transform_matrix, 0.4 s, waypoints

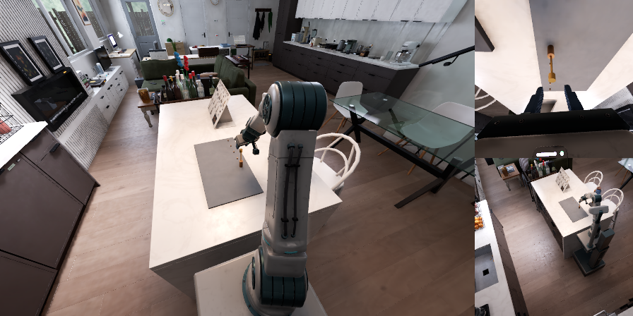R 636 -119 187, 55 6 -83, -12 99 -1, 42. Base. Head -19 42. Camera 3 123 714, 70 -24 -67, -32 -95 0
matrix: -0.827 -0.122 0.549 0.636 -0.108 0.992 0.058 -0.119 -0.552 -0.012 -0.834 0.187; gripper: 0.042
base: 0.000 0.000 0.000
head: -0.329 0.740

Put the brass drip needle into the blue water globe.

matrix: -0.827 -0.121 0.550 0.650 -0.107 0.993 0.058 -0.122 -0.552 -0.011 -0.833 0.144
